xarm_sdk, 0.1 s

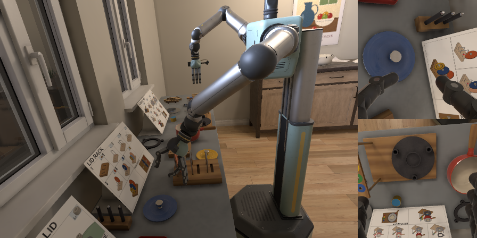R 439 -369 377, 0 0 -100, 0 100 0, 126, tips 0 -75 145, 23 74 147, 0 74 147, -23 74 147. L 589 446 177, 58 29 -76, 81 -29 51, 49, tips 0 34 145, 23 -102 129, 0 -32 146, -23 -102 129. Base. Camera 413 1145 686, 12 -92 -37, -99 -8 -11
right.set_servo_cartesian([439.3, -369.5, 376.7, 180.0, -0.1, -180.0])
right.set_gripper_position(850)
right.move_thumb(0.0, -75.3, 145.1)
right.move_index(23.0, 73.6, 146.7)
right.move_middle(0.0, 73.6, 146.7)
right.move_ring(-23.0, 73.6, 146.7)
left.set_servo_cartesian([588.8, 445.5, 177.5, 146.5, -23.6, 85.4])
left.set_gripper_position(327)
left.move_thumb(0.0, 33.7, 144.8)
left.move_index(23.0, -102.3, 128.8)
left.move_middle(0.0, -32.5, 146.4)
left.move_ring(-23.0, -102.1, 129.4)
base.move(0.0, 0.0, 0.0)

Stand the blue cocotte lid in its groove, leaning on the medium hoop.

right.set_servo_cartesian([439.3, -369.7, 376.7, 179.9, -0.1, -180.0])
left.set_servo_cartesian([598.7, 456.8, 161.2, 149.5, -29.7, 77.6])
left.set_gripper_position(325)
left.move_thumb(0.0, 34.4, 145.0)
left.move_index(23.0, -101.8, 129.5)
left.move_middle(0.0, -32.2, 146.4)
left.move_ring(-23.0, -102.4, 129.5)
base.move(0.0, -0.1, 0.0)
